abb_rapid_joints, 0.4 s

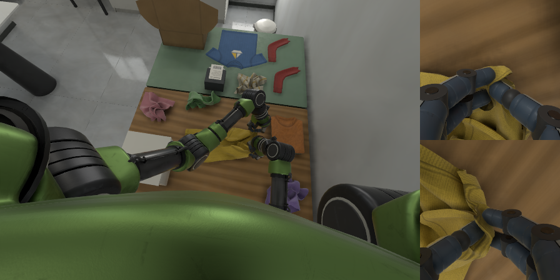R joints -1 -26 125 26 -68 137, 352 -172 75, 1 0 -100, -76 -65 -1, 0, tips 0 -13 144, 12 1 145, -12 -1 146. L joints -37 26 67 39 -86 99, 484 -172 73, 1 0 -100, -46 -89 -1, 0, tips 0 6 145, 12 -4 147, -12 -5 146. Torso joints 672. Base. Camera 87 7 871, 35 5 -93, 15 -99 0
T_ROB_R: MoveAbsJ [-0.9,-25.9,125.2,26.4,-67.9,136.9], vmax, fine, tool0;
T_ROB_R: g_MoveTo 0.0;
T_ROB_R: Set_thumb [0.0,-12.7,143.6];
T_ROB_R: Set_index [11.5,1.3,145.0];
T_ROB_R: Set_middle [-11.5,-0.6,145.8];
T_ROB_L: MoveAbsJ [-37.3,26.3,67.1,39.0,-86.1,99.2], vmax, fine, tool0;
T_ROB_L: g_MoveTo 0.0;
T_ROB_L: Set_thumb [0.0,5.9,144.7];
T_ROB_L: Set_index [11.5,-3.6,146.5];
T_ROB_L: Set_middle [-11.5,-4.9,145.7];
Set_torso [671.8];
Set_base [0.0,0.0,0.0];

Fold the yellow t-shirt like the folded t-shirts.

T_ROB_R: MoveAbsJ [8.0,-25.2,118.1,31.7,-67.1,125.5], vmax, fine, tool0;
T_ROB_R: Set_thumb [0.0,15.0,127.5];
T_ROB_R: Set_index [11.5,-19.3,133.0];
T_ROB_R: Set_middle [-11.5,-23.5,131.6];
T_ROB_L: MoveAbsJ [-40.0,32.6,50.1,39.8,-77.5,93.0], vmax, fine, tool0;
T_ROB_L: Set_thumb [0.0,-23.5,125.1];
T_ROB_L: Set_index [11.5,21.2,131.8];
T_ROB_L: Set_middle [-11.5,17.8,133.0];
